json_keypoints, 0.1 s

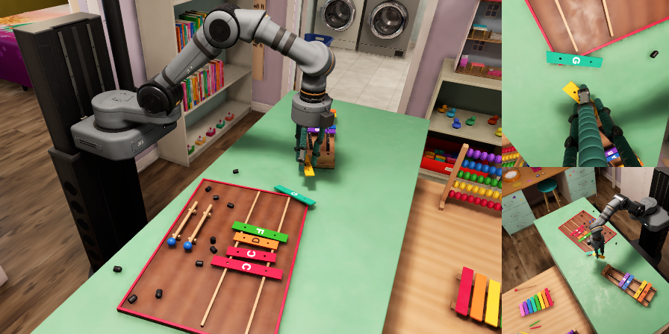R 633 129 79, 1 1 -100, -85 -52 -1, 37. Base. Camera 878 -704 665, -36 73 -58, 89 46 2
{"arm": {"points": [632.7, 127.9, 199.4, 657.9, 143.7, 79.7, 609.0, 113.8, 79.2]}, "base": [0.0, 0.0, 0.000]}

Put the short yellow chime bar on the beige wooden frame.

{"arm": {"points": [628.6, 183.5, 201.4, 653.5, 194.1, 81.9, 607.4, 175.1, 81.0]}, "base": [0.0, 0.1, 0.000]}
